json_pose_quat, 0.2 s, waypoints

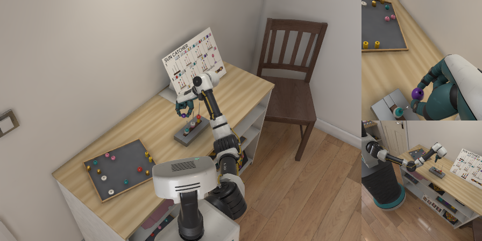R 534 -496 962, -8 12 -99, 83 56 0, 10, tips 15 29 124, 15 63 126, 7 45 63, -10 42 56, -22 42 51. Base. Camera -230 302 2063, 49 -50 -72, -71 -70 0
{"arm": {"position": [0.534, -0.496, 0.962], "rotation": [0.063, -0.469, -0.881, -0.033], "gripper": 0.010, "thumb": [0.015, 0.029, 0.124], "index": [0.015, 0.063, 0.126], "middle": [0.007, 0.045, 0.063], "ring": [-0.010, 0.042, 0.056], "little": [-0.022, 0.042, 0.051]}, "base": [0.000, 0.000, 0.000]}

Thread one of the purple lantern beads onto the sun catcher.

{"arm": {"position": [0.529, -0.536, 0.970], "rotation": [0.062, -0.469, -0.881, -0.031], "gripper": 0.000, "thumb": [0.016, 0.038, 0.122], "index": [0.017, 0.055, 0.123], "little": [-0.021, 0.042, 0.051]}}
